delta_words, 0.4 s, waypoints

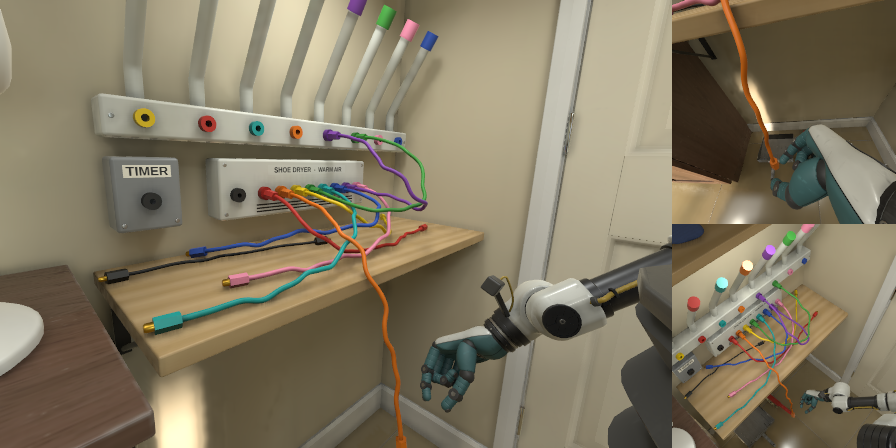R 176 377 455, -46 73 -51, -53 24 81, 12, tips 15 28 124, 15 66 125, 6 43 74, -10 40 66, -22 39 59. Base. Camera 979, 1 20 98, 100 -3 0

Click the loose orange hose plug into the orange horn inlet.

R left 9 down 83 away 47 tipnear 2 ccw 12 tipleft 2 close 1t500499500i500500500m500500500r500500500l501500499
